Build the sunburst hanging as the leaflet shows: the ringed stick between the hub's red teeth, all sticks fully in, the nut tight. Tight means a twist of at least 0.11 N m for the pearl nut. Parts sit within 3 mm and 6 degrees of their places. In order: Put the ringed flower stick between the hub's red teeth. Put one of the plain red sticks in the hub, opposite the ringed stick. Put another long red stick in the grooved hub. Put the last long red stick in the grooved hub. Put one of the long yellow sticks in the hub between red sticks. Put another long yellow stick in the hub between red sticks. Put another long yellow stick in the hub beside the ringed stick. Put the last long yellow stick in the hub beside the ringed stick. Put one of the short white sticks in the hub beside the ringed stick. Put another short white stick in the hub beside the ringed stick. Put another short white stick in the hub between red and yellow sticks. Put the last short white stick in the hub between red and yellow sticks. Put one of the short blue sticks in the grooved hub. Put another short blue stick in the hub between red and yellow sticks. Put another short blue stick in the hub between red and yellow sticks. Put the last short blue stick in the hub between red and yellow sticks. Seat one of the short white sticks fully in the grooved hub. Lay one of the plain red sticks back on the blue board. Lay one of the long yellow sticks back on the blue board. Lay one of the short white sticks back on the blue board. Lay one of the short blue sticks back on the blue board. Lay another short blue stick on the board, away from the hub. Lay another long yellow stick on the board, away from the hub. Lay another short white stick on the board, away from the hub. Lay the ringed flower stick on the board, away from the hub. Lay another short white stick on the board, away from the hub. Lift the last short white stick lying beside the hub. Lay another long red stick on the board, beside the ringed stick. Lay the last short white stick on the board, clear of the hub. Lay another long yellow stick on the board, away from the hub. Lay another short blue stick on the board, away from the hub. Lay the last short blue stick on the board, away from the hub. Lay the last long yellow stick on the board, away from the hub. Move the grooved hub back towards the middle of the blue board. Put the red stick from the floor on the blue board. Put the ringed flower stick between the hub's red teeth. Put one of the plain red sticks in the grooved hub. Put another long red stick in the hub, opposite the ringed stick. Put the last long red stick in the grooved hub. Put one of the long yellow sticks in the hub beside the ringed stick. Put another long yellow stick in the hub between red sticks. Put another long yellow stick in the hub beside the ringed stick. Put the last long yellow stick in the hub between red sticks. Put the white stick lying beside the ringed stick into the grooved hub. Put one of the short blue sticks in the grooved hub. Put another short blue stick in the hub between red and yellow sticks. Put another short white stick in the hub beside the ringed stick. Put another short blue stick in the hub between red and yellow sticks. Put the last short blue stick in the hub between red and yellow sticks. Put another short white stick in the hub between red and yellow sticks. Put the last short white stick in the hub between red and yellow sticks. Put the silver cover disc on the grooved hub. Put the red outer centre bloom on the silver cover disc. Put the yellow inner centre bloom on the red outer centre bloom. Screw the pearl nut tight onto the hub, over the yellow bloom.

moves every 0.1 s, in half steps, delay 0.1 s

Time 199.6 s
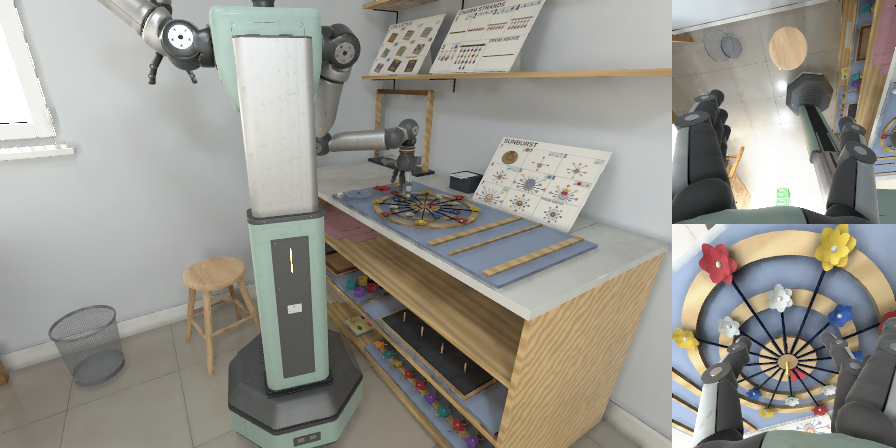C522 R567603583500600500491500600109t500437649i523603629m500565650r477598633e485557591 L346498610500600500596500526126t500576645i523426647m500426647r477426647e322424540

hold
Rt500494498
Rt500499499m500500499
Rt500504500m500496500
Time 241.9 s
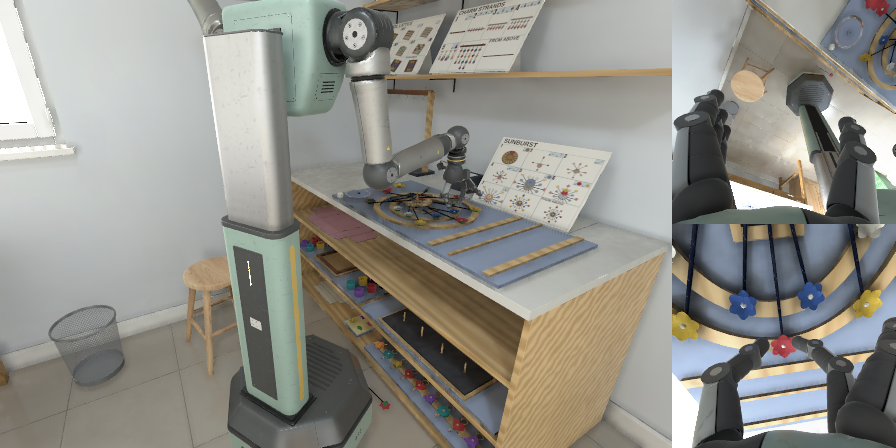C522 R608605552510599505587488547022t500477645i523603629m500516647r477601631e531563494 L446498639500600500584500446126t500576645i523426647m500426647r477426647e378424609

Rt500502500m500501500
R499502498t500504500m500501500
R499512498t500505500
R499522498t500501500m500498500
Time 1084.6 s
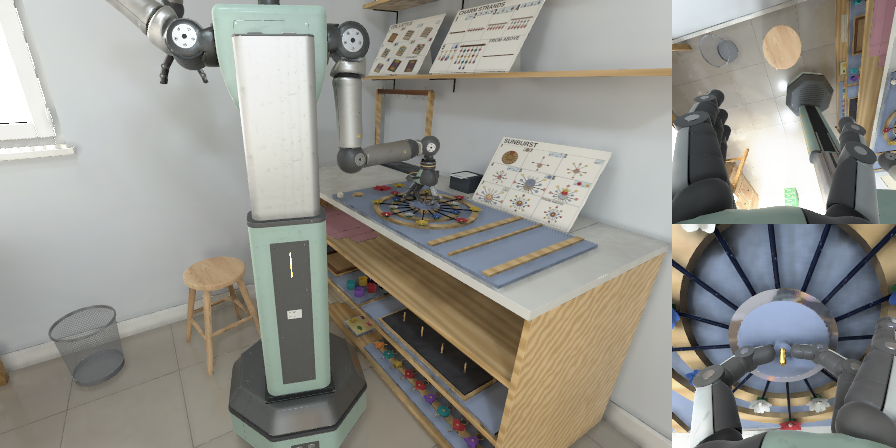C522 R589619586500600500451500587015t500482629i523599633m500514630r477599632e513563544 L356498611500600500598500519126t500576645i523426647m500426647r477426647e327424543

R501512498
R501508498
Ri500503498m500498499r500504497
R501500498
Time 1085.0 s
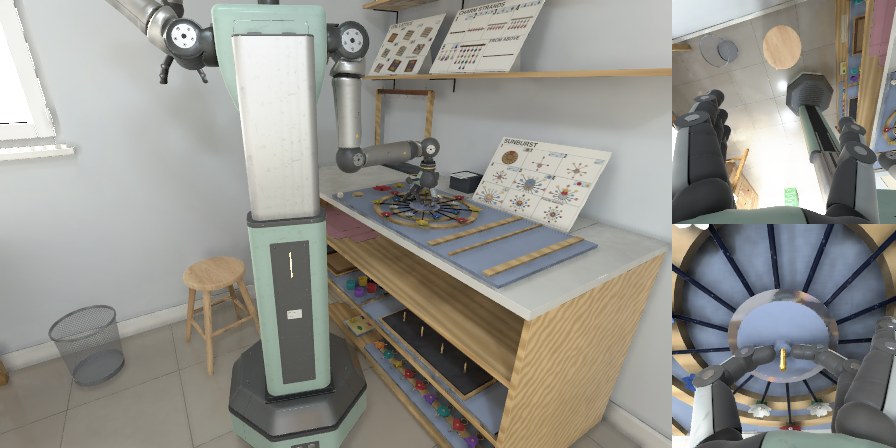C522 R589620586500600500451500587015t500482628i523600631m500514630r477601631e512563545 L356498611500600500598500519126t500576645i523426647m500426647r477426647e327424543

hold
Ri500501499r500501499
Ri500501499r500501499
hold
hold
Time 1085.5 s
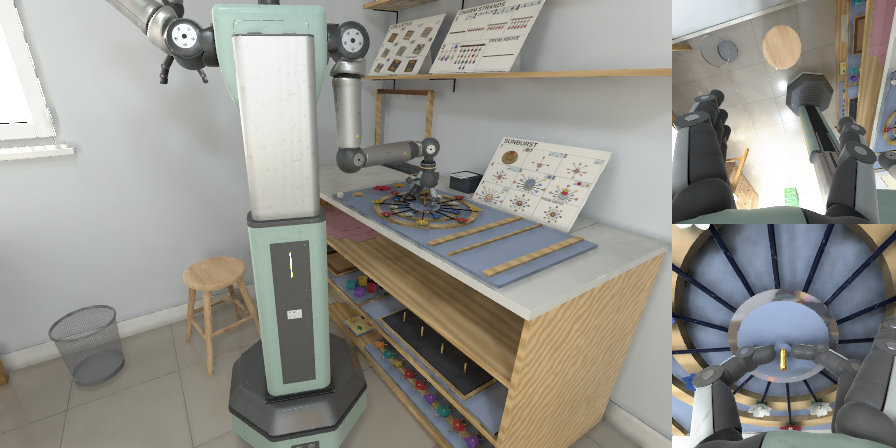C522 R589620586500600500451500587015t500482628i523602630m500515630r477602630e512563545 L356498611500600500598500519126t500576645i523426647m500426647r477426647e327424543

Rt500501500m500499500r500501499
R501498498t500501500i500499501m500499500r500501500
R501490498t500499500m500501500
R500478500
R501452502t500498500m500501500r500499501
R498434506m500501500r500501500
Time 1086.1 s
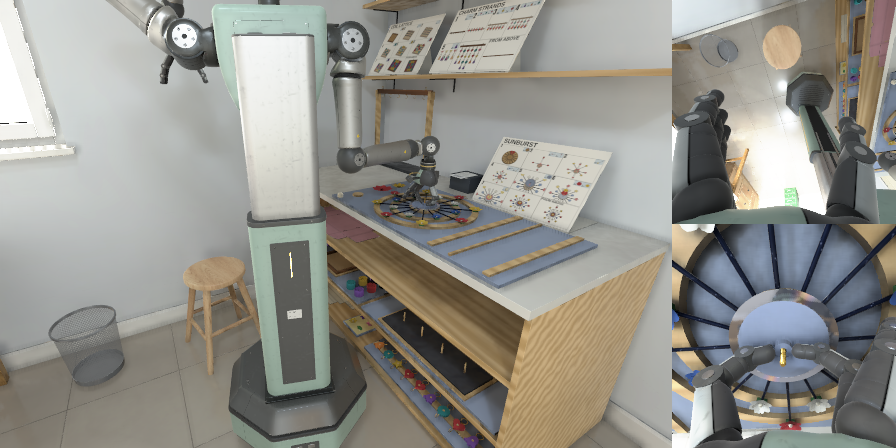C522 R588617586500600500451500587017t500481629i523601630m500516630r477602629e514563541 L356498611500600500598500519126t500576645i523426647m500426647r477426647e327424543

R489454524t500498500i500501499m500503500
R476486547m500503500
R463500577
R450500598i500501499
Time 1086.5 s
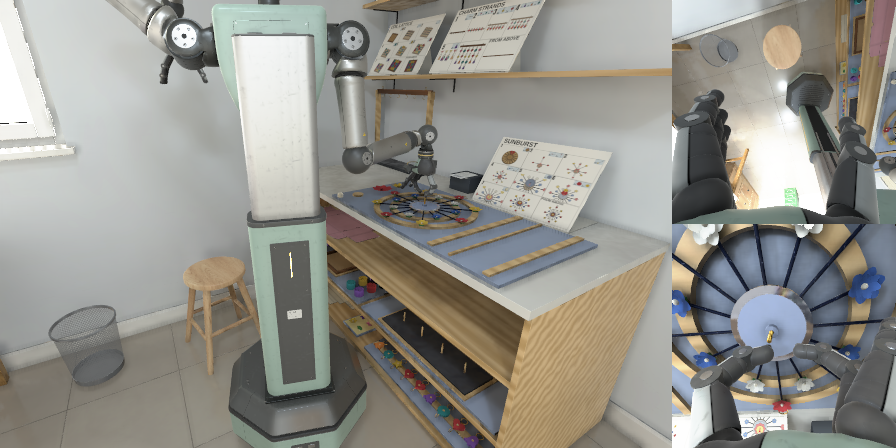C522 R583609596500600500451500587021t500479629i523602630m500519630r477601630e519562539 L356498611500600501598500519126t500576645i523426647m500426647r477426647e327424543

R444500611e533500529
R441500614e535500544
R441500614r500502498e529502557
R441500616e521502569
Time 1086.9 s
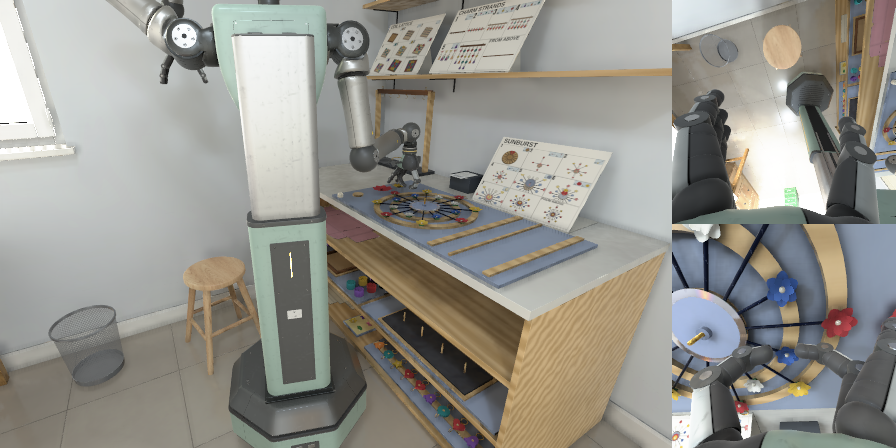C522 R572609618500600499451501587022t500479629i523602629m500519630r477601631e526562547 L356498611500600500598500519126t500576645i523426647m500426647r477426647e327424543

R438508617e510500580
R441516614
R448524599
R458528577
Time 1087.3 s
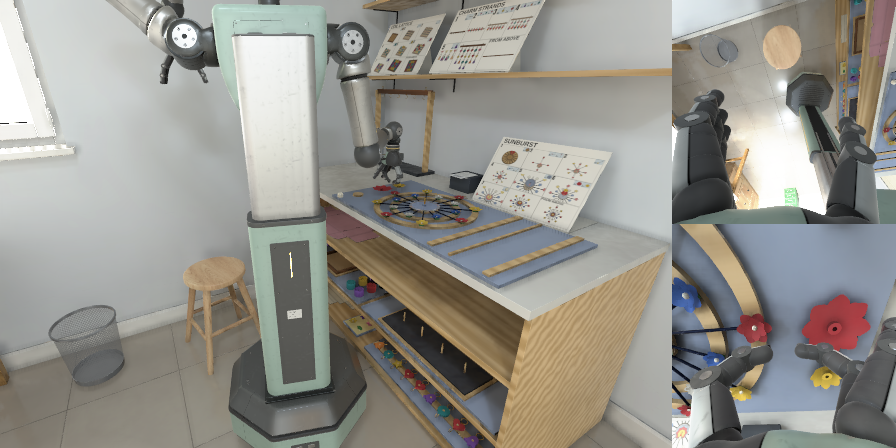C522 R559612643500600499451501587022t500479629i523602629m500519630r477601631e527562565 L356498611500600500598500519126t500576645i523426647m500426647r477426647e327424543

R473524550
R484516525
R493508508
hold
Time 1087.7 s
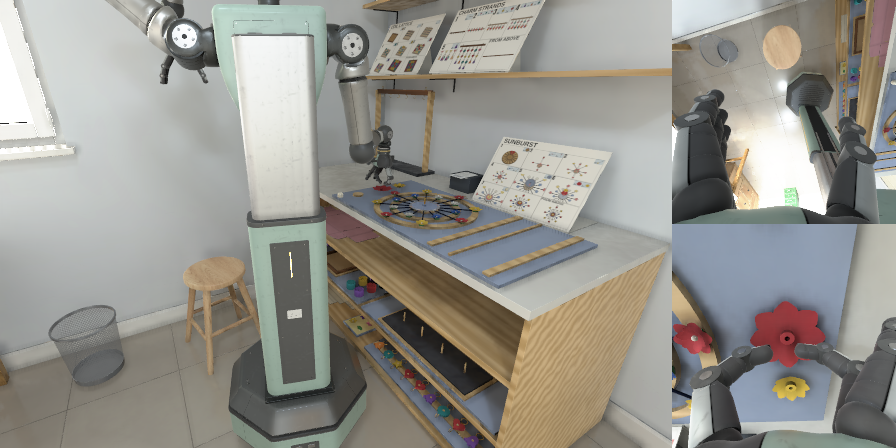C522 R554617654500600500451500587022t500479629i523602629m500519630r477601631e524561572 L356498611500600500598500519126t500576645i523426647m500426647r477426647e327424543

hold
hold
R504508499
R506520500
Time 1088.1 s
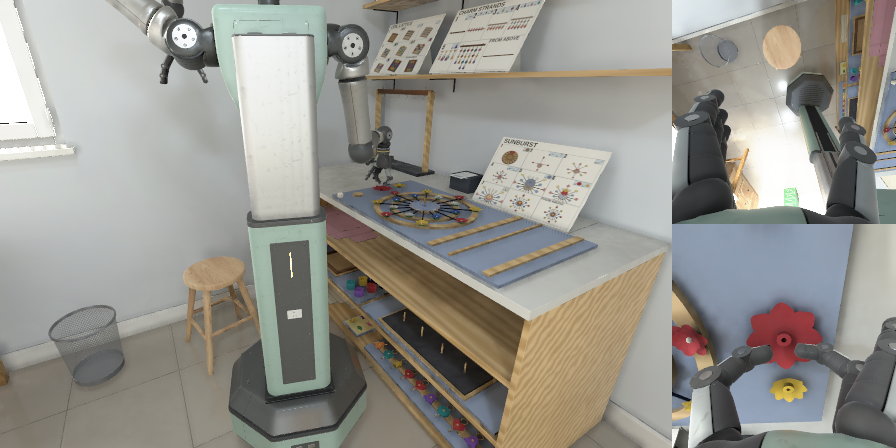C522 R554618654500600500451500587022t500479629i523602629m500519630r477601631e523561572 L356498611500600500598500519126t500576645i523426647m500426647r477426647e327424543

R504524501
R500524500
R501518498
R501510498
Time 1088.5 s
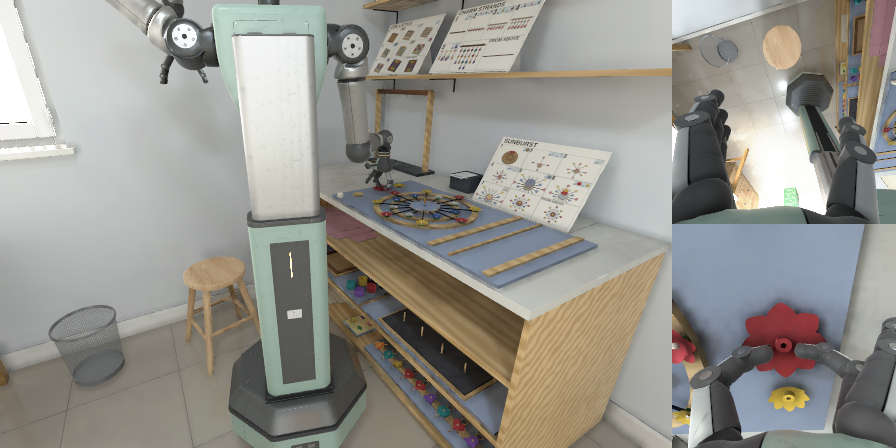C522 R555622654500600500451500587022t500479629i523602629m500519630r477601631e520561574 L356498611500600500598500519126t500576645i523426647m500426647r477426647e327424543

hold
Rm500501501
hold
Rt500500501
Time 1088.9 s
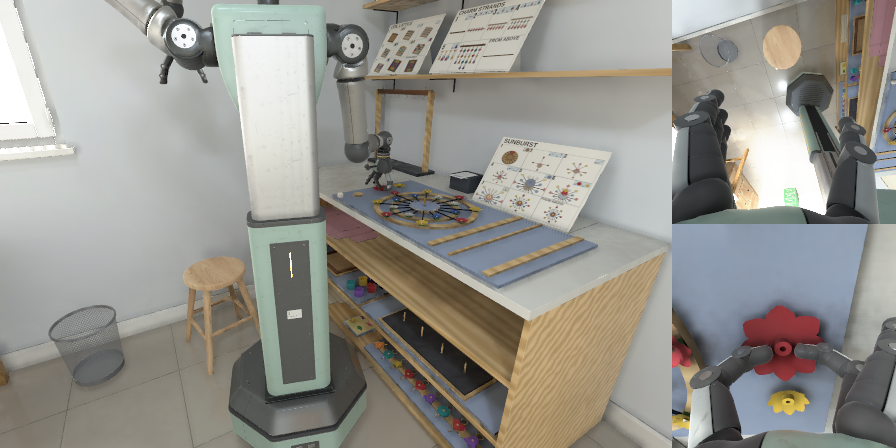C522 R554623654500600500451500587022t500479628i523602629m500519630r477601631e520561574 L356498611500600501598500519126t500576645i523426647m500426647r477426647e327424543

Rt500502501m500499501r500502498
Rt500505500m500496500
hold
Rt500505500m500495500
R501506496m500496500
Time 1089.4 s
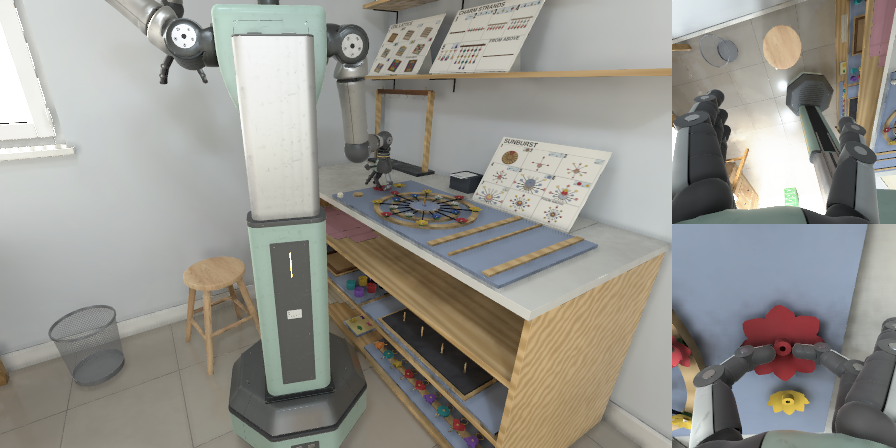C522 R555623654500600500451500587015t500482629i523602629m500515630r477600631e520561574 L356498611500600500598500519126t500576645i523426647m500426647r477426647e327424543

Rt500498500m500496500
Rt500499499m500499499r500502498
Rt500501499i500496504m500496498r500499500
Rt500503499i500494505r500496503
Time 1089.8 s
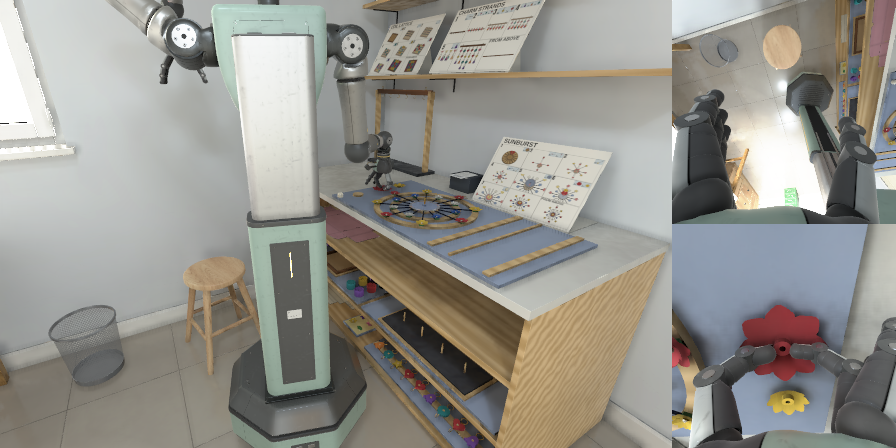C522 R555623654500600500451500587014t500482628i523602630m500514630r477599632e520561574 L356498611500600500598500519126t500576645i523426647m500426647r477426647e327424543

Ri500494505m500496499r500495504
Ri500494505r500497503
Ri500494505r500499501
R501504496i500493505r500499500
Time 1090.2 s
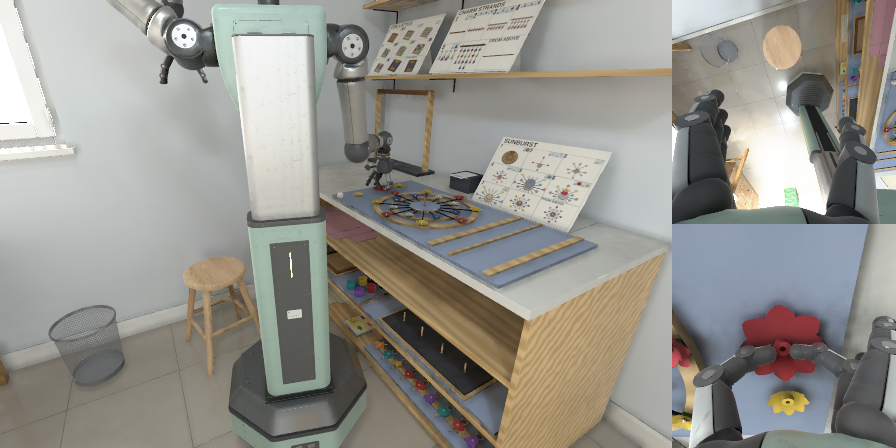C522 R555623654500600500451500587013t500483628i523595635m500514630r477593638e520561574 L356498611500600500598500519126t500576645i523426647m500426647r477426647e327424543

R501502496i500496503
R501488496
R501468496i500498501r500495503
R504448493t500503499i500499500m500495498r500493504
